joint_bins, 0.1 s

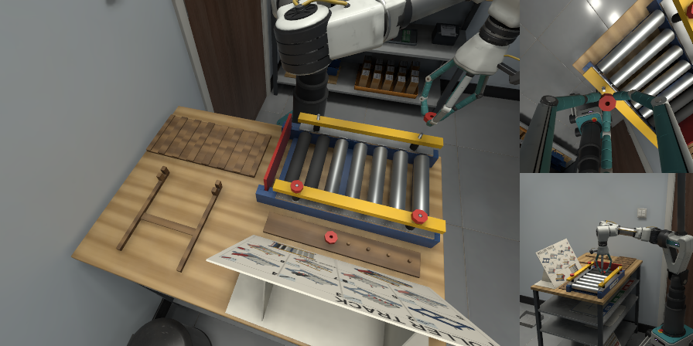R joints 107 45 -85 111 104 -105 -161, 551 -196 175, -8 -9 -99, -66 -74 12, 25, tips 0 -18 198, 17 10 199, -17 10 199. Torso joints 264. Base. Camera 669 -819 683, -47 33 -82, 66 75 -7

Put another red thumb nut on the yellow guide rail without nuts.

124 128 127 130 124 130 122 15 128 128 128 128 128 128 128 128 128 128 128 128 128
